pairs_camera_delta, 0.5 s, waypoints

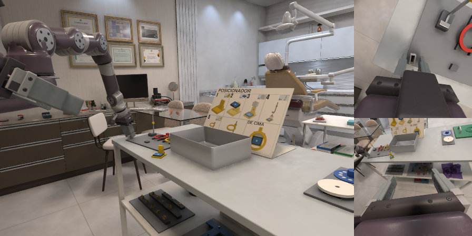R -197 -26 360, 56 35 75, 77 11 -63, 94. L -259 90 1194, 24 86 44, 81 7 -58, 33. Base. Camera 320, -4 -98 -17

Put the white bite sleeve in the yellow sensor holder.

R: position x=+0 y=+0 z=+0 rotation rx=+0.0 ry=+0.0 rz=-0.1 | L: position x=+0 y=+3 z=+1 rotation rx=+0.1 ry=+0.0 rz=+0.0 grip=-33 | base forward=+0 left=+0 turn_left=+0.0
